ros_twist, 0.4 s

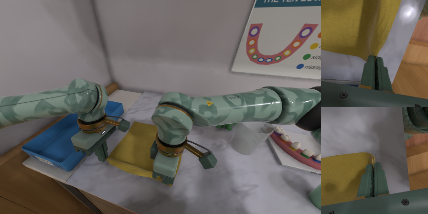R 386 -8 60, -14 5 -99, -95 27 15, 3. L 442 198 62, -14 4 -99, -95 26 14, 3. Base. Head 2 36. Camera 234 3 417, 81 3 -59, 4 -100 0

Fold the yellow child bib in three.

right_twist: {linear: {x: 0.096, y: -0.028, z: 0.018}, angular: {x: 0.07, y: 0.25, z: 0.00}}
right_gripper: {position: 0.004}
left_twist: {linear: {x: 0.097, y: -0.027, z: 0.020}, angular: {x: 0.06, y: 0.26, z: 0.00}}
left_gripper: {position: 0.004}
cmd_vel: {linear: {x: 0.000, y: 0.000}, angular: {z: 0.000}}
head: {pan: 0.00, tilt: 0.00}
